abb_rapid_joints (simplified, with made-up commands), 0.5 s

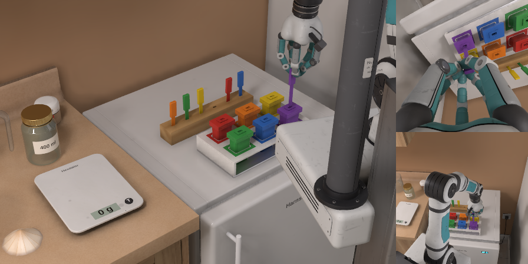R joints -3 12 126 4 40 -36, 477 33 199, 3 4 -100, 81 59 5, 5, tips 0 -9 146, 11 -7 145, 5 11 146, -6 8 145, -6 -1 143. Torso joints 769. Base. Camera -811 638 1001, 79 -22 -57, -27 -96 -1
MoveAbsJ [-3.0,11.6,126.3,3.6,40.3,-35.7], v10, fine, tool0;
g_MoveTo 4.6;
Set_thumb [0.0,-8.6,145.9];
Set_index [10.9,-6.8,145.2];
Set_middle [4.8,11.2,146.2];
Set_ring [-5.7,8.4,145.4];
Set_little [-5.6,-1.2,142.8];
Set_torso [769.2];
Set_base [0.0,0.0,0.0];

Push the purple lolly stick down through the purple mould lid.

MoveAbsJ [-3.1,13.0,126.6,3.7,38.4,-35.6], v30, fine, tool0;
g_MoveTo 0.0;
Set_thumb [0.0,5.3,137.3];
Set_index [-6.5,2.2,132.8];
Set_middle [-5.9,-7.9,132.3];
Set_ring [5.9,-7.6,132.3];
Set_little [9.2,2.3,132.5];
Set_base [-0.1,0.0,0.0];
